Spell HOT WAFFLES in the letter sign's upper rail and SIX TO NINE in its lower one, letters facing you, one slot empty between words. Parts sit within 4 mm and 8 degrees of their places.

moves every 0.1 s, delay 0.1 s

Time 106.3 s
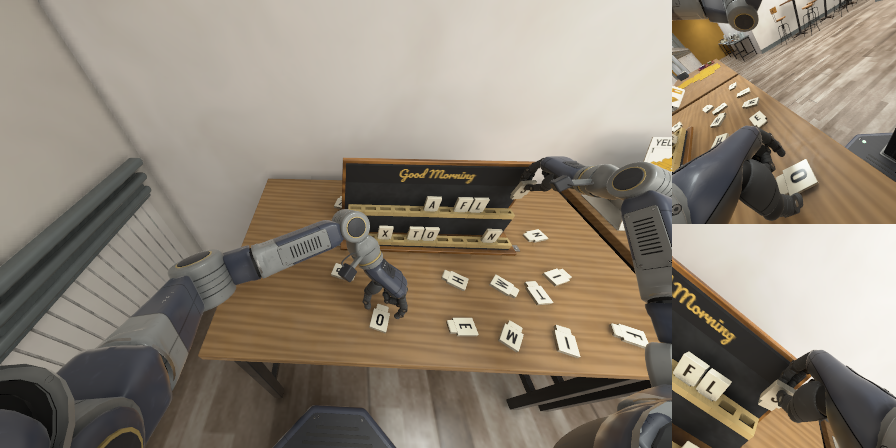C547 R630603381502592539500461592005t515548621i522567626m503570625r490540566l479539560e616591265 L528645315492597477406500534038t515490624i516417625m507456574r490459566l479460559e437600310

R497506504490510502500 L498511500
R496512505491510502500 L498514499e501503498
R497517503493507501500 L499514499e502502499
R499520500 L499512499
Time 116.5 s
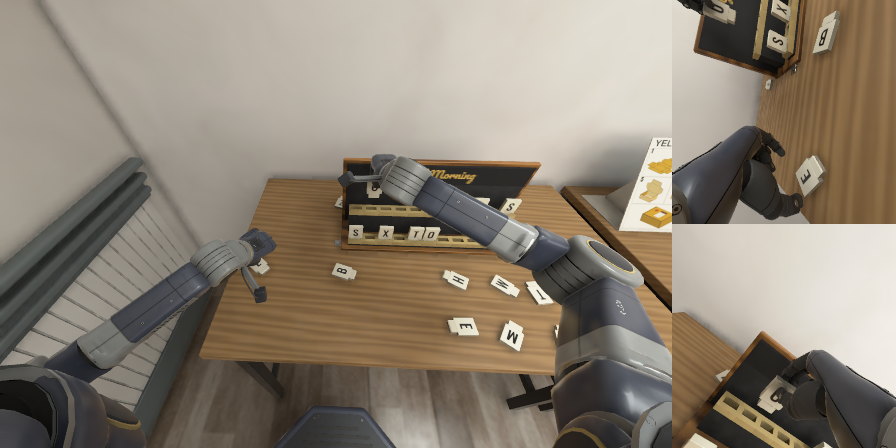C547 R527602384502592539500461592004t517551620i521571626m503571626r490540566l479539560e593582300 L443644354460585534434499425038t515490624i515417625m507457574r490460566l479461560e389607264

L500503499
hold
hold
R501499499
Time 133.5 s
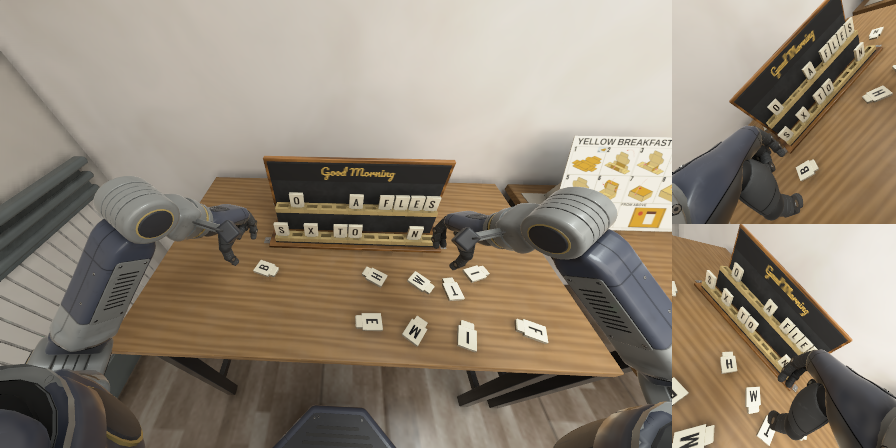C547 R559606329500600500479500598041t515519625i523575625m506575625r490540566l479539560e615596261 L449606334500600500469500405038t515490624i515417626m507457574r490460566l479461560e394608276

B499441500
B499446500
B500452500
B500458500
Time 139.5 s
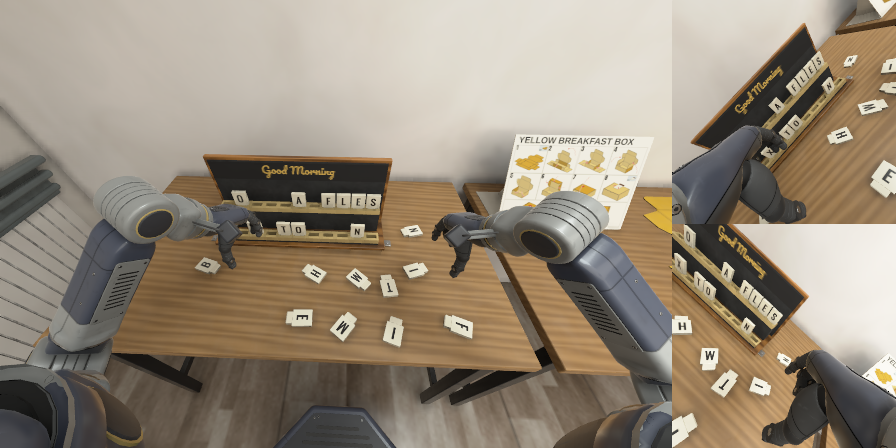C547 R556607329495600501497498600049t515505625i515593626m506543574r490540566l479539560e613598265 L449606334500600500469500405073t515496624i523410626m506406625r490460566l479461560e395608276

R475516506503530507500t500502500i500499500 Lt500488500i500511500m500512500
R469523508502530507500t501513499i501491500m500500499r500500499l500500499e473512534 Lt500496500i500505500m500512500
R463529509502528507500t500502500i500497500m500500501r499500500l501500500e466514534 Lt500498500i500504500m500505500
R458534511502524506500t500499500i500497500m500500501r499500500e459518531 Lt500498500m500505500
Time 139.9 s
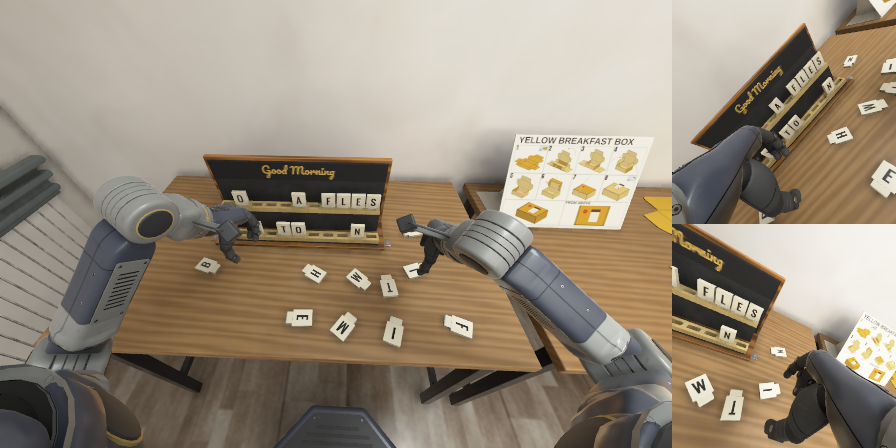C547 R544616333487599508541498591034t515514624i516584626m506544574r490540566l479539559e601604279 L449606334500600500469500405048t515484624i523422626m506421625r490460566l479461560e395608276

R455539512502521505500r500500501e456519526 Lt500491499i500506499m500504499r500500499l500500499
R456541511502517504500e458517519 Lt500498500i500501500m500502500r499500500l500501500
R460541510501512503500e463515512 Lt501490499i500505500m500506499r500500499l500500499
R469537508501507502500e472512506 Lt500503500i500498500m500500501r500500501l500500501
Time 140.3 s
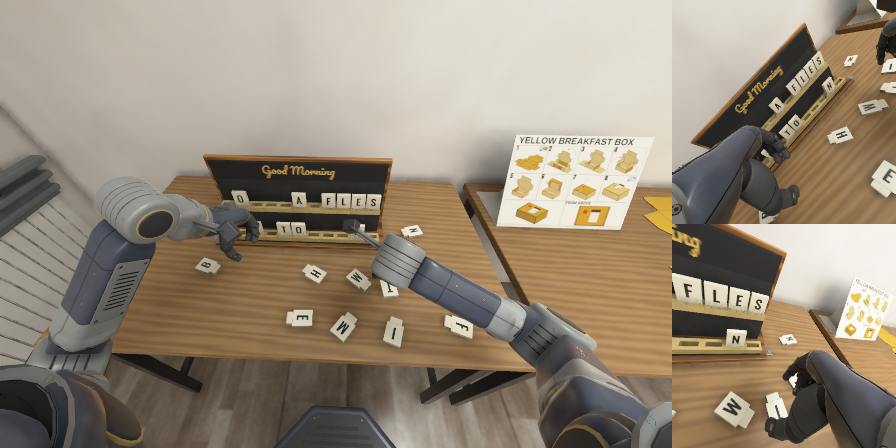C547 R525633339484597515566499575038t515510625i515583626m506543575r490540567l479539560e583612288 L449606334500600500469500405039t515479624i523426625m506425625r490460566l479461559e395608276

R479530505501504502500r500500499e482509502 Lm500499500
R490518502
R498509500500501501500
R500503499
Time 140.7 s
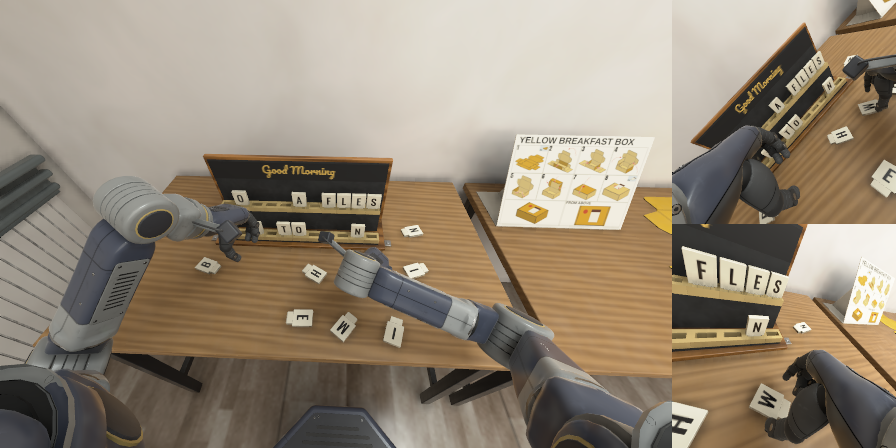C547 R517644341483597517570500571038t515510625i515583626m506543575r490540566l479539560e578615288 L449606334500600500469500405041t515481624i523425625m506425625r490460567l478461560e395608276

Ll501500499
hold
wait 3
R502499499 L502499499
hold
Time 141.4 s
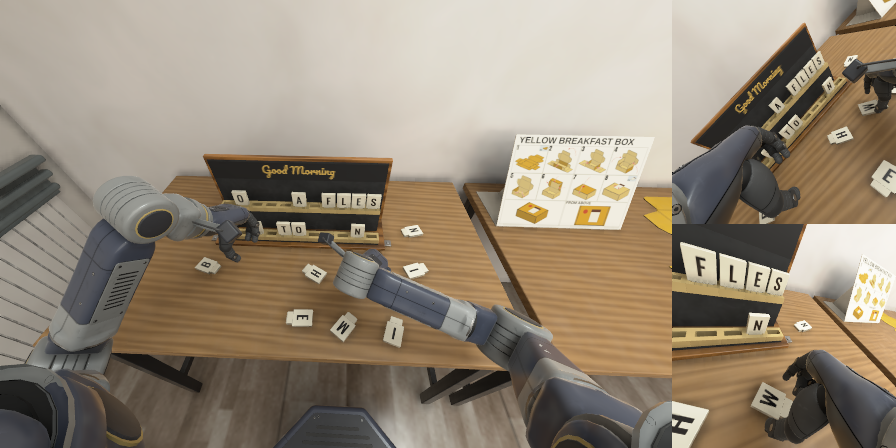C547 R516645341483597517570500571038t515510625i515583626m506543575r490540566l479539560e578615288 L449606334500600500469500405042t515482624i523424625m506425625r490460567l479461559e395608276

hold
hold
R501505499
R501511499
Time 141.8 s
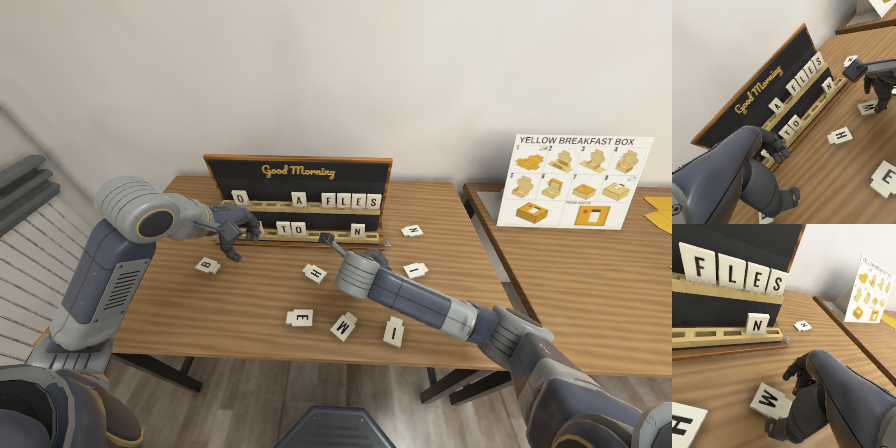C547 R517646341483597517570500571038t515510625i515583626m506543575r490540566l479539560e578615287 L449606334500600500469500405042t515482624i523424625m506425625r490460567l479461559e395608276

R500514499
R500514499
R500512499
R501508499
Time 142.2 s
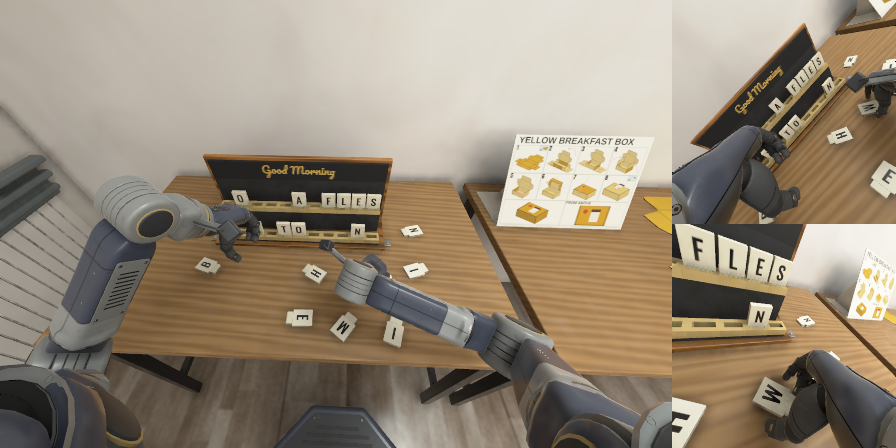C547 R517652341483597517570500571038t515510625i515583626m506543575r490540566l479539560e578617285 L449606334500600500469500405042t515482624i523424625m506425625r490460567l479461559e395608276

R501504499
hold
Rt500504500i500496500m500500499
Rt500509499i500491499m500500497r500501498l500500498
Rt501515498i501485498r500500497
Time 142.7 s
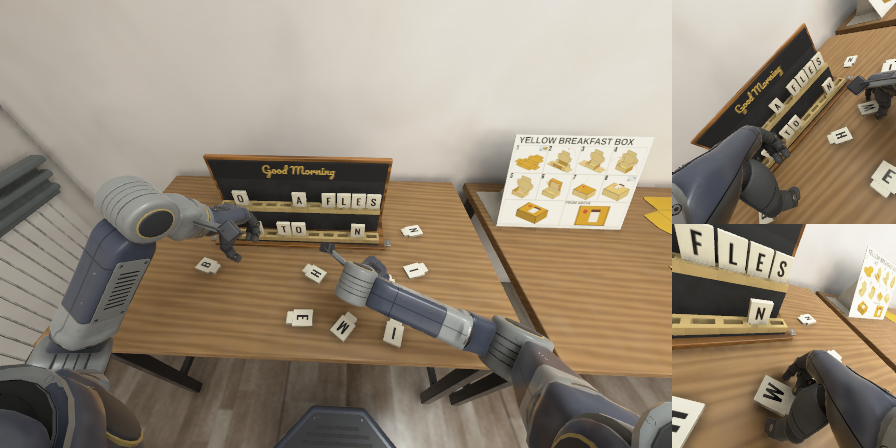C547 R517653341482597517570500571037t515510625i515582626m506544574r490540566l479539560e578618284 L449606334500600500469500405042t515482624i523424625m506425625r490460567l479461559e395608276

Rt500518497i501483497m500500497r500500497l501500497 L502499500499498499500
Rt500517497i501485497m500500497r500500497 L504499501498496498500
Rt500515498i501486498m500500497r500500497l501500497 L506500502496493496500
Rt501516498m500500497r500500497 L509502504494490494500
